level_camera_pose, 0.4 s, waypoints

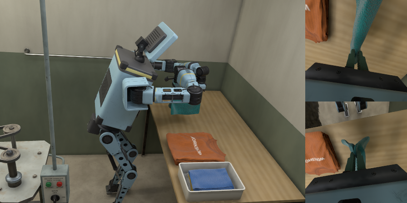R 268 930 1828, 0 100 0, -22 0 98, 7. L 434 930 1859, 0 100 0, -19 0 98, 10. Base. Camera 1981, 5 47 88, 99 -11 0
R567732707500600500478500598007 L609733715500600500481500598010 B500500500

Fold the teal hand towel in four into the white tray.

R567732707500600500478500598006 L609733715500600500481500598006 B500465500
